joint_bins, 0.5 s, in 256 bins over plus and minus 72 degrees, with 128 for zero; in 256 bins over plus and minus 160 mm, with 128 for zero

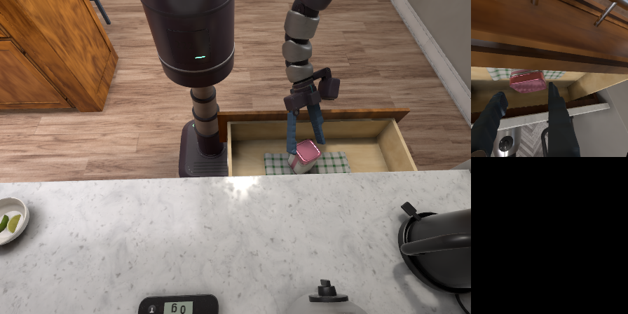R joints -60 27 -13 30 42 -20 27, 385 426 849, 65 35 -68, -44 90 4, 100. Torso joints 389. Camera 797 115 1518, -47 3 -88, 4 100 1

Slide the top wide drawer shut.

102 122 131 133 139 131 138 219 128
